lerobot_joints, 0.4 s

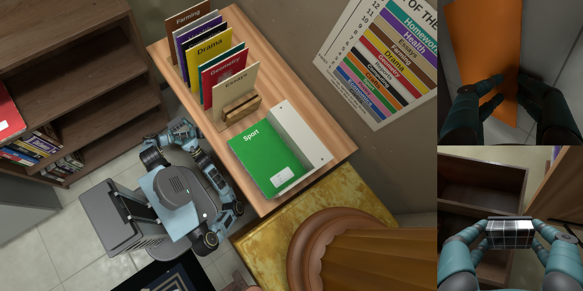R joints 48 -6 -69 110 55 2 72, 250 267 605, -9 82 57, 98 -4 21, 67, tips 19 -42 132, 19 41 132, -19 41 132, -19 -42 132. L joints 2 37 -22 95 19 -59 34, 495 322 22, 47 7 -88, -87 -13 -47, 20, tips 19 18 130, 19 -18 131, -19 -18 131, -19 18 131. Torso joints 13. Base. Camera 121 -196 1724, 20 24 -95, 82 -56 3
{"right_j1.pos": 48.0, "right_j2.pos": -6.2, "right_j3.pos": -68.7, "right_j4.pos": 110.4, "right_j5.pos": 55.3, "right_j6.pos": 1.7, "right_j7.pos": 72.2, "right_grip.pos": 60, "right_thumb_x.pos": 18.5, "right_thumb_y.pos": -41.7, "right_thumb_z.pos": 131.5, "right_index_x.pos": 18.6, "right_index_y.pos": 41.4, "right_index_z.pos": 131.9, "right_middle_x.pos": -18.6, "right_middle_y.pos": 41.3, "right_middle_z.pos": 131.9, "right_ring_x.pos": -18.6, "right_ring_y.pos": -41.8, "right_ring_z.pos": 131.9, "left_j1.pos": 2.2, "left_j2.pos": 37.2, "left_j3.pos": -21.7, "left_j4.pos": 95.0, "left_j5.pos": 19.3, "left_j6.pos": -58.8, "left_j7.pos": 34.4, "left_grip.pos": 18, "left_thumb_x.pos": 18.7, "left_thumb_y.pos": 18.0, "left_thumb_z.pos": 130.5, "left_index_x.pos": 18.6, "left_index_y.pos": -17.9, "left_index_z.pos": 131.2, "left_middle_x.pos": -18.6, "left_middle_y.pos": -17.9, "left_middle_z.pos": 130.8, "left_ring_x.pos": -18.6, "left_ring_y.pos": 17.7, "left_ring_z.pos": 130.6, "t1.pos": 12.8, "forward.pos": 0.0, "left.pos": 0.0, "turn_left.pos": 0.0}

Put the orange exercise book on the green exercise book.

{"right_j1.pos": 48.2, "right_j2.pos": -6.2, "right_j3.pos": -68.7, "right_j4.pos": 110.4, "right_j5.pos": 55.4, "right_j6.pos": 1.8, "right_j7.pos": 72.2, "right_grip.pos": 47, "right_thumb_x.pos": 18.6, "right_thumb_y.pos": -22.9, "right_thumb_z.pos": 130.1, "right_index_x.pos": 16.6, "right_index_y.pos": 10.4, "right_index_z.pos": 126.9, "right_middle_x.pos": -19.6, "right_middle_y.pos": 10.3, "right_middle_z.pos": 125.9, "right_ring_x.pos": -19.6, "right_ring_y.pos": -10.8, "right_ring_z.pos": 126.0, "left_j1.pos": 17.4, "left_j2.pos": 34.1, "left_j3.pos": -25.6, "left_j4.pos": 77.5, "left_j5.pos": 29.3, "left_j6.pos": -58.5, "left_j7.pos": 19.4, "left_grip.pos": 13, "left_thumb_x.pos": 18.7, "left_thumb_y.pos": 16.0, "left_thumb_z.pos": 129.9, "left_index_x.pos": 18.6, "left_index_y.pos": -11.4, "left_index_z.pos": 129.2, "left_middle_x.pos": -18.6, "left_middle_y.pos": -12.4, "left_middle_z.pos": 129.3, "left_ring_x.pos": -18.6, "left_ring_y.pos": 12.9, "left_ring_z.pos": 129.6, "t1.pos": 12.6, "forward.pos": 0.0, "left.pos": 0.0, "turn_left.pos": 0.0}
